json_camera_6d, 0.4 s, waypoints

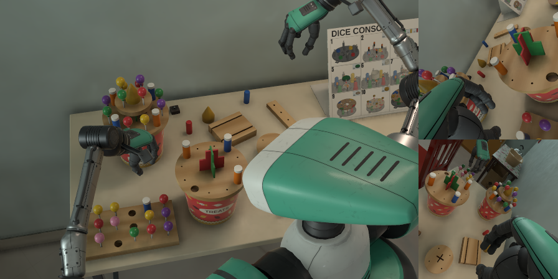R 234 -230 1263, 1 68 73, -98 16 -13, 22, tips 15 28 125, 24 65 126, 7 65 126, -10 40 66, -22 40 59. L -160 63 1194, 2 67 74, -48 66 -58, 27, tips 15 -26 124, 23 -68 125, 6 -68 125, -10 -41 66, -22 -40 59. Base. Camera 1126, 0 -68 -73
{"right": {"position": [0.234, -0.230, 1.263], "rotation": [0.207, 0.712, -0.671, -0.978, 0.160, -0.133], "gripper": 0.022, "thumb": [0.015, 0.028, 0.125], "index": [0.024, 0.065, 0.126], "middle": [0.007, 0.065, 0.126], "ring": [-0.010, 0.040, 0.066], "little": [-0.022, 0.040, 0.059]}, "left": {"position": [-0.160, 0.063, 1.194], "rotation": [0.878, 0.340, -0.337, -0.478, 0.658, -0.582], "gripper": 0.027, "thumb": [0.015, -0.026, 0.124], "index": [0.023, -0.068, 0.125], "middle": [0.006, -0.068, 0.125], "ring": [-0.010, -0.041, 0.066], "little": [-0.022, -0.040, 0.059]}, "base": [0.000, 0.000, 0.000]}

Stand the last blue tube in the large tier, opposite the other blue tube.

{"right": {"position": [0.234, -0.230, 1.264], "rotation": [0.208, 0.712, -0.671, -0.978, 0.160, -0.133], "gripper": 0.022, "thumb": [0.015, 0.028, 0.125], "index": [0.024, 0.065, 0.126], "middle": [0.007, 0.065, 0.126], "ring": [-0.010, 0.040, 0.066], "little": [-0.021, 0.040, 0.059]}, "left": {"position": [-0.167, 0.141, 1.272], "rotation": [0.908, 0.307, -0.284, -0.419, 0.668, -0.615], "gripper": 0.028, "thumb": [0.014, -0.025, 0.124], "index": [0.023, -0.068, 0.125], "middle": [0.006, -0.067, 0.125], "ring": [-0.010, -0.041, 0.066], "little": [-0.021, -0.040, 0.058]}, "base": [0.000, 0.000, 0.000]}
